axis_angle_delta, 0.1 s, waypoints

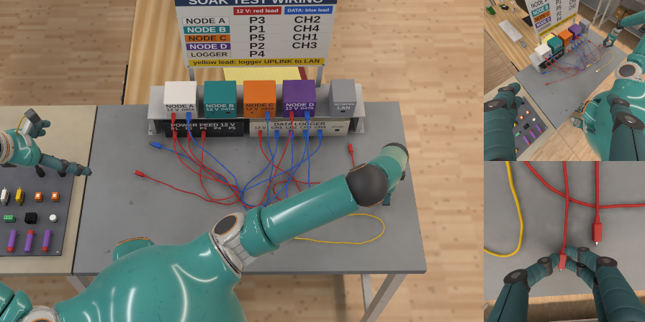R 80 -735 881, 0 -6 -100, 89 -45 3, 5, tips 0 -15 145, 12 9 146, -12 7 147. L 295 29 1414, 19 -60 -78, -95 -30 0, 126, tips 0 75 145, 12 -74 147, -12 -74 147. Base. Camera -440 -32 2433, 45 -22 -86, -46 -89 -2

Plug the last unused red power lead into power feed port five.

right position: 0.0 0.0 4.0; rotation: -0.08 -0.05 1.00 5.5; gripper: 0.0; thumb: 0.0 2.2 -1.1; index: 0.0 -1.7 -0.8; middle: 0.0 -1.8 -0.9
left position: 0.0 0.0 0.0; rotation: 0.51 0.36 0.78 0.3
base: 0.0 0.0 0.0
